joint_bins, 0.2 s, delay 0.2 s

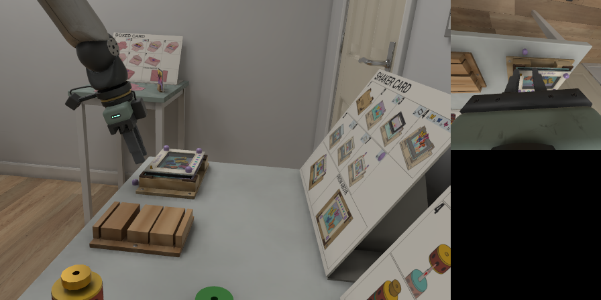R joints 11 34 -16 113 -12 22 67, 502 -253 72, 12 -30 -95, 98 20 6, 27. Torso joints 468. Base. Camera -219 -504 342, 94 9 -32, 11 -99 5

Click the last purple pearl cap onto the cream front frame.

122 134 124 125 131 132 141 62 128 128 128 128
